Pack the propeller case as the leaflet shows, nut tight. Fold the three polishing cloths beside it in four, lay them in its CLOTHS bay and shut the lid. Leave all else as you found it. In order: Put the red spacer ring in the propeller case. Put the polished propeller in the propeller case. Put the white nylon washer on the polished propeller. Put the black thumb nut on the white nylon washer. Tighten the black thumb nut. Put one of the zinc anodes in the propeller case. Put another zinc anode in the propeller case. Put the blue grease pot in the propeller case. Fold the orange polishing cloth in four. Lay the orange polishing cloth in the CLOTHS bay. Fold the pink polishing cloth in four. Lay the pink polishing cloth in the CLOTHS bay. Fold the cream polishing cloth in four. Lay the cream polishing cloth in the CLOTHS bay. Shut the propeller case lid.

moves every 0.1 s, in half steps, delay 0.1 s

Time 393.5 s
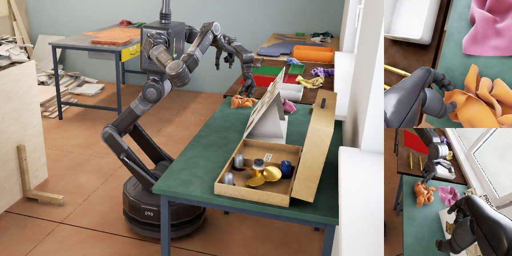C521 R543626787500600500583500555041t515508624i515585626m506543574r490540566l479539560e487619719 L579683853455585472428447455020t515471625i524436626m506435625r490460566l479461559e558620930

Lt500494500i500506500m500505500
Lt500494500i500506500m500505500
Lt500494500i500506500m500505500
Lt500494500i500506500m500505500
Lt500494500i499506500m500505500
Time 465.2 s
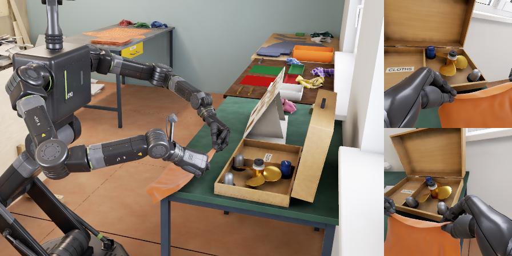C521 R510663576517570569596504472000t516542625i524551626m507549626r490542556l478541551e400640538 L525668627478571433404496528000t514457625i526451625m504447626r490457556l478458551e465623729

R467492509495500487500 L468482511497500486500
R459494512497500486500 L459484512495500487500e487496537
R458498512496500484500 L456488513495500487500
R458500514496500484500 L456492513494500485500
R456504515496500484500 L453498512496500484500
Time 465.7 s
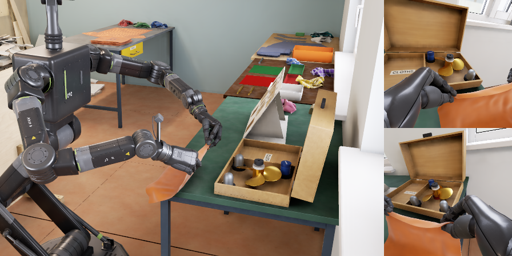C521 R502663578525571566596492472000t516542625i524551626m507549626r490542556l478541551e392642534 L518664630486571431404508528000t514457625i526451625m504447626r490457556l478458551e462623737

R454504514496500484500 L453498512496500484500
R454506514496500484500 L454500514496500484500
R454508514496500484500 L456502513494500485500
R456510513495498487500 L456506513494500485500
R458512514494498485500 L456508513496500484500
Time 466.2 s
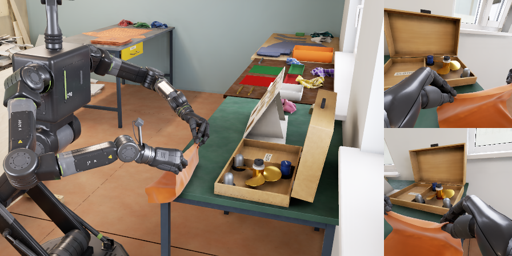C521 R492664581534569563594479472000t516542625i524551626m507549625r490542556l478541551e379646532 L508665633494570428406520527000t514457625i526451625m504447626r490457556l478458551e454632745

R458514514494500485500 L456512515498500484500
R456516515494500485500 L458514514498500484500
R458516514494500485500 L460518514498500484500
R460518514494500485500 L462518513498500484500
R464518512495502487500 L464516512497498486500e458536514
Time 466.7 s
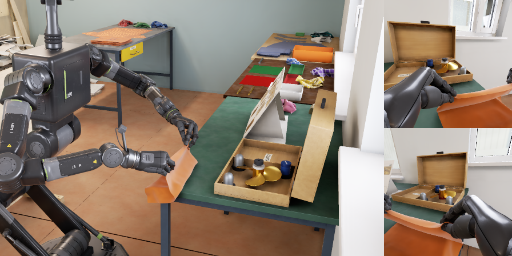C521 R481668585544567560590465474000t516542625i524551626m507549625r490542556l478541551e367650533 L497669636505568427410535526000t513457625i526451625m504447626r490457556l478458551e444643751

R468514511493502488500 L468514511497498488500
R474512510494500491500 L473512508498500490500
R480510508497500493500 L480510508499500492500
R489506504 L487506505
L494502502499500498500
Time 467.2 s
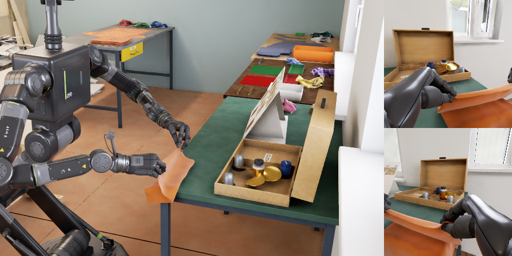C521 R474672587550566556586456475000t516542625i524551626m507549625r490542556l478541551e357655537 L490672639512566426413543525000t513457625i526451625m504447626r490457556l478458551e435650753

hold
hold
hold
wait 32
R508496499501500504500 L509496496500500504500
R517492495503500507500 L519492493502500510500
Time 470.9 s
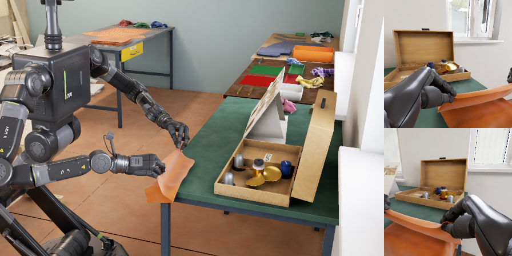C521 R474672587550566557586456475000t516542625i524551626m507549625r490542556l478541551e357656537 L490672639512566426414544525000t513457625i526451625m504447626r490457556l478458551e434651753

R527488492505498513500e540470476 L529488491503500514500
R530488490507498517500e545464472 L531488492503502518500
R533486487505500519500 L535488490504502520500
R532488489506500521500 L535486490504502520500
R532484489508500520500 L535484490504500520500
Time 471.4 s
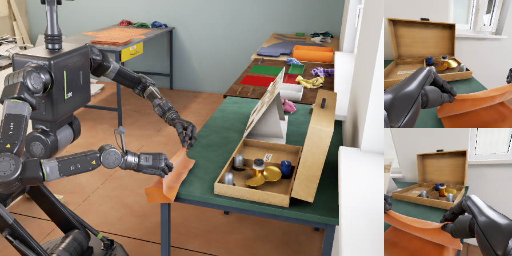C521 R481670585541569560591469473000t516542625i524551626m507549625r490542556l478541551e366650532 L497670636502569427409530527000t513457625i526451625m504447626r490457556l478458551e443643751

R534486489507498519500 L535486490504500520500
R535486490507498519500 L534486489504500520500
R535488490507500519500 L534486489504502520500
R533488491506500521500 L535488490506500521500
R532488489506500521500 L533490491506500521500
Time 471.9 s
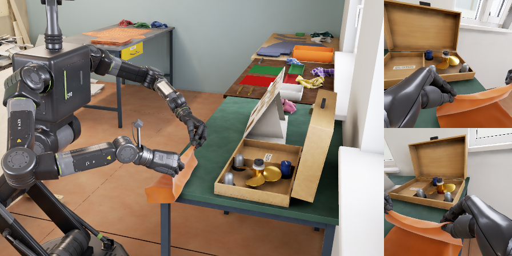C521 R490667582528570565595487473000t516542625i524551626m507549626r490542556l478541551e378644530 L506667633489570429405513528000t514457625i526451625m504447626r490457556l478458551e454631746

R532488489506500521500 L533490491506500521500e534450472
R533490491506500521500 L533490491506500521500
R533490491504500522500 L536488492506500521500
R533490491504500522500 L533490491506500521500
R533490491506500521500 L533490491506500521500
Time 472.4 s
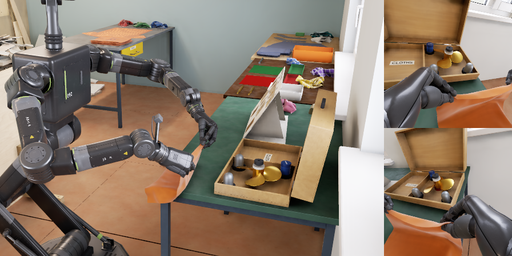C521 R498665580514571569596507473000t516542625i524552626m507549626r490542556l478541551e390641533 L514665631476570433404493528000t514457625i526451625m504447626r490457556l478458551e462621739

R535490490505500519500 L533490491508500520500
R535490490505502519500 L533490491508500520500
R533492491504502522500 L532490489506500521500
R533492491504500522500 L532492489506498521500
R531492492506500521500 L533492491506498521500
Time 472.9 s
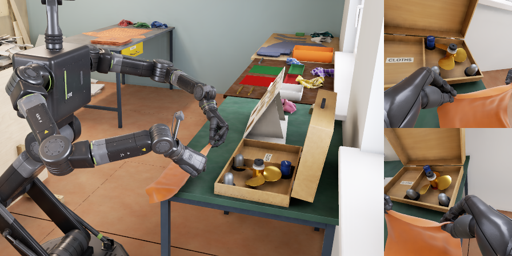C521 R506664577502569573593526473000t516543625i524552626m507549626r490542556l478541551e403637538 L522664628462568437407474527000t514457625i526451625m504447626r490457556l478458551e467618728

R529492491505500519500 L529492493507500519500
R525492492505500517500 L526492494505500517500
R521492494503500514500 L519494495503500514500
R516494498502502510500 L516496496504500509500
R508494499 L507496497502500506500
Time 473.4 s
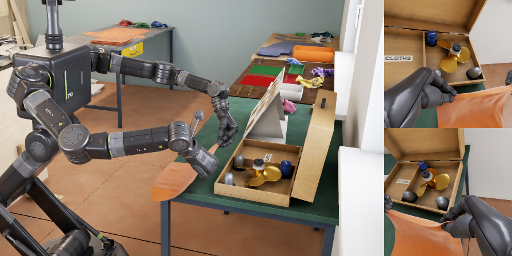C521 R513662575491564576588541475000t516543625i524552626m507549626r490542556l478541551e416631545 L529662627452564440412459526000t514457625i526451625m504447626r490457556l478458551e470617714

hold
R498498501500500500500
hold
hold
R498496501
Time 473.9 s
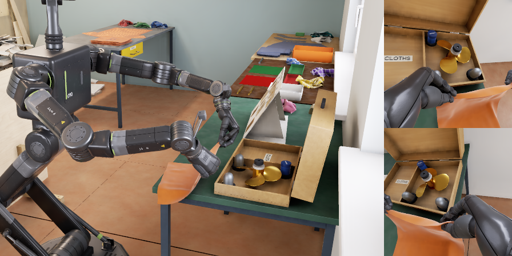C521 R514662575491564576587542475000t516543625i524552626m507549626r490542556l478541551e418630546 L530662626451564440413457525000t514457625i526451625m504447626r490457556l478458551e470617711

hold
hold
R496496501 L496496501
R496496501
R496496501
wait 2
R489488504499500498500 L490484506499500498500
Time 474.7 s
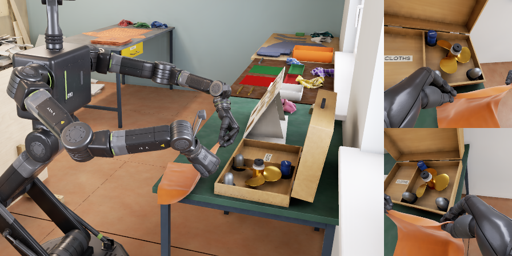C521 R514662575491564576587542475000t516543625i524552626m507549626r490542556l478541551e418630546 L530662626451564440413458525000t514457625i526451625m504447626r490457556l478458551e470617712

R480476510498500494500 L480470510498500494500
R473464513496500491500 L475458514496500491500e498478548
R469460514498500490500 L472454515498500490500
R467458515498500490500 L470450516498500490500
R465460516498500490500e469496469 L467450515496500489500
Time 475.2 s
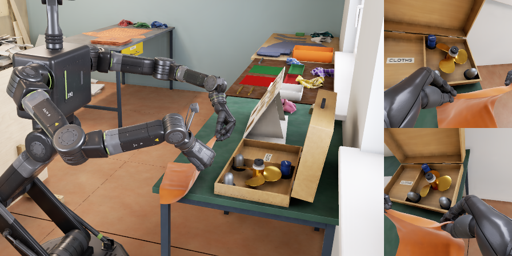C521 R510657577494566575589538474000t516543625i524552626m507549626r490542556l478541551e412630541 L527656628454565439411462526000t514457625i526451625m504447626r490457556l478458551e470613720

R465458516497500488500 L465450516496502489500
R465456516497500488500 L466448518496502489500
R465454516497498488500 L468446517496500489500
R465456516497498488500 L468448517496500491500
R465458516496500489500 L467448515497500488500
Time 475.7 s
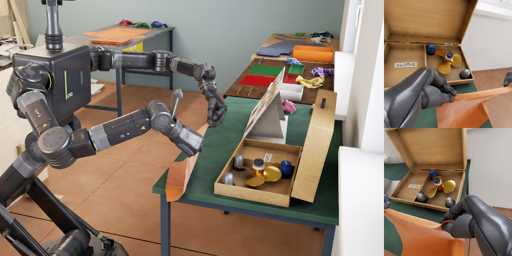C521 R501646581501568573592528473000t516543625i524552626m507549626r490542556l478541551e404630534 L518643632461568437408472527000t514457625i526451625m504447626r490457556l478458551e467608733

R465458516496500491500 L465450516497500488500e486474536
R464458517498500490500 L464450517496500489500e483474539
R462460517498500490500 L462452519496502491500
R460464518498500490500 L460458518496502491500
R460464518498498490500 L458460519497500493500
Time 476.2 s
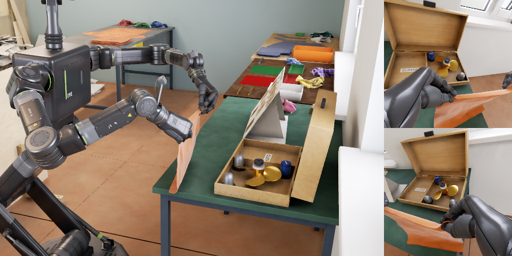C521 R493636585508570571594518472000t516543625i524552626m507549626r490542556l478541551e397628530 L510631636468569435405482527000t513457625i526451625m504447626r490457556l478458551e463602743

R458466519497498493500 L456462519497500493500
R458466519497500493500 L454464520499500492500
R455468518497500493500 L452466519499500492500
R455470518499500492500 L452466519497500493500
R453474518499498492500 L452470519497502493500
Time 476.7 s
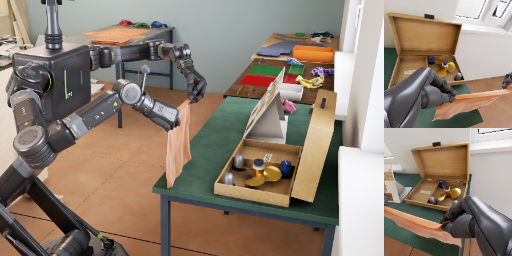C521 R484629589512571570595511472000t516542625i524552626m507549626r490542556l478541551e391626526 L501623640473570434404489527000t513457625i526451625m504447626r490457556l478458551e458599751

R453478518499498492500 L450476520497502493500
R451488517497500493500 L449488518497500493500
R451498517498500494500 L448496516498500494500e476494527
R452506515498500494500 L450504515500500494500
R456508513 L456508513
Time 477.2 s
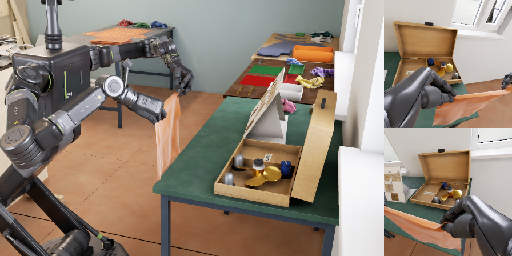C521 R472624593518571568596503472000t516542625i524552626m507549626r490542556l478541551e383624523 L488618645478570432404497528000t513457625i526451625m504447626r490457556l478458551e452598759

R461510511499498496500 L461512511499502496500
R470506510 L469508508
R483504505499500498500 L483502505
R493500503 L494500502
hold
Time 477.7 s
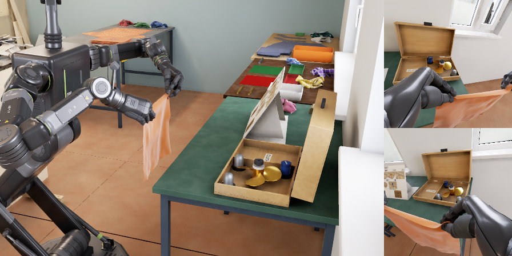C521 R463626596519571568596500472000t516542625i524552626m507549626r490542556l478541551e376624521 L479620647480570432404500528000t513457625i526451625m504447626r490457556l478458551e448599764

hold
hold
L498498501
hold
R502500499
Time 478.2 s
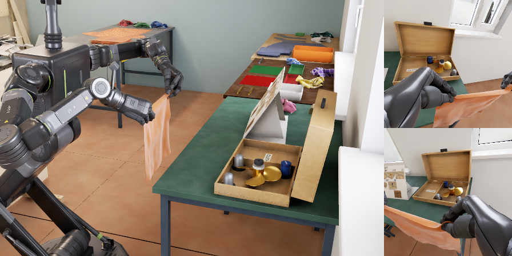C521 R463627596519571568596500472000t516542625i524552626m507549626r490542556l478541551e376624521 L479620647480570432404500528000t513457625i526451625m504447626r490457556l478458551e448599764

hold
hold
hold
hold
hold
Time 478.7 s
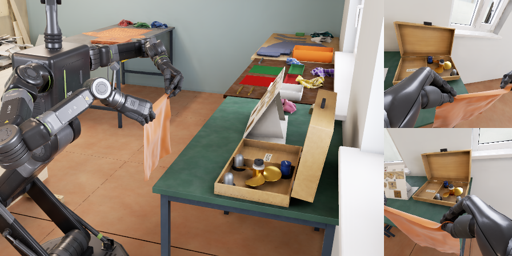C521 R464627596519571568596500472000t516542625i524552626m507549626r490542556l478541551e376624521 L479620647480570432404500528000t513457625i526451625m504447626r490457556l478458551e448599764

hold
hold
hold
hold
hold
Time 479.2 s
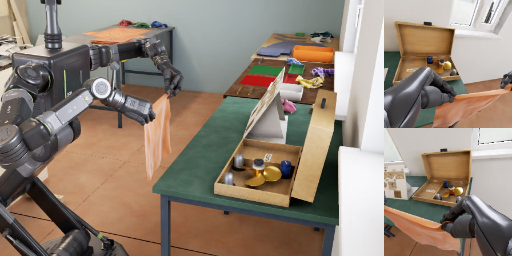C521 R463627596519571568596500472000t516542625i524552626m507549626r490542556l478541551e376624521 L479620647480570432404500528000t513457625i526451625m504447626r490457556l478458551e448599764

hold
hold
hold
hold
hold
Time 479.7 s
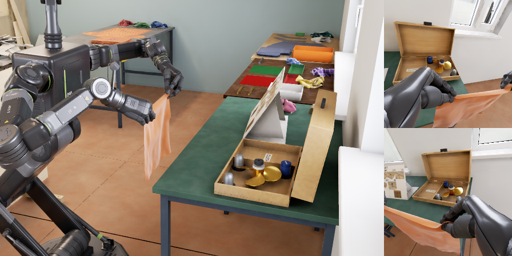C521 R463627596519571568596500472000t516542625i524552626m507549626r490542556l478541551e376624521 L479620647480570432404500528000t513457625i526451625m504447626r490457556l478458551e448599764

hold
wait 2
R497500499 L498500501
R497506499 L498510501
R496514500 L497522499
R496520500 L497530499
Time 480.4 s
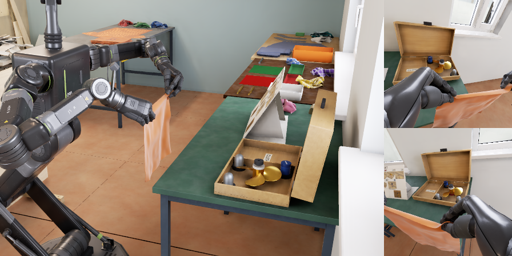C521 R463627596519571568596500472000t516542625i524552626m507549626r490542556l478541551e375624521 L479620647480570432404500528000t513457625i526451625m504447626r490457556l478458551e448599764

R495522498 L497534497499498498500
R495526498 L497538497
R495528498502500499500 L495542498
R495528498 L495542498
R495526498 L495542498
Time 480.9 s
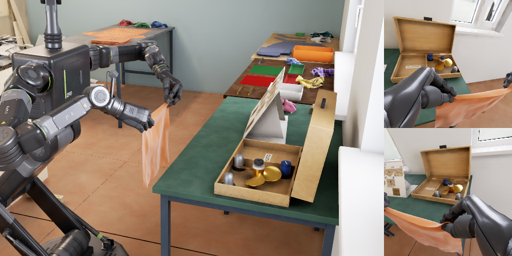C521 R462634595519571568596500472000t516542625i524552626m507549626r490542556l478541551e372625521 L479630647481570432404500528000t513457625i526451625m504447626r490457556l478458551e448603764

R495528498 L497542497502500499500e503512497
R497530497 L499542498
R501534497 L501538497
R504536499 L504540499
R510534498 L509538496
